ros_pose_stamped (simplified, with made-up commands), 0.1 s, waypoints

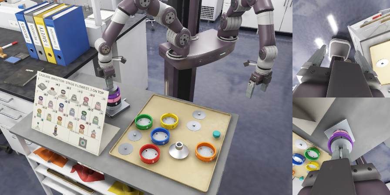R 53 -610 155, -1 1 -100, -100 2 1, 12. L 449 35 107, 0 0 -100, 0 -100 0, 94. Base. Camera 1050 -918 877, -70 36 -62, 49 87 -4
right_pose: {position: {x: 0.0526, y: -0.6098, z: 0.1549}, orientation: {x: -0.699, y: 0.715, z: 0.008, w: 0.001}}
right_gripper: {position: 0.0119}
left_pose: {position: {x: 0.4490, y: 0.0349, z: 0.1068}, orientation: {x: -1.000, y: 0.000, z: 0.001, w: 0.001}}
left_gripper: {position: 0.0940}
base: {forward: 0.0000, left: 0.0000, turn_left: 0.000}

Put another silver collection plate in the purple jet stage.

right_pose: {position: {x: 0.0544, y: -0.6108, z: 0.1320}, orientation: {x: -0.699, y: 0.715, z: 0.008, w: 0.001}}
right_gripper: {position: 0.0065}
left_pose: {position: {x: 0.4496, y: 0.0352, z: 0.1074}, orientation: {x: -1.000, y: 0.000, z: 0.001, w: 0.000}}
base: {forward: 0.0001, left: -0.0003, turn_left: 0.001}
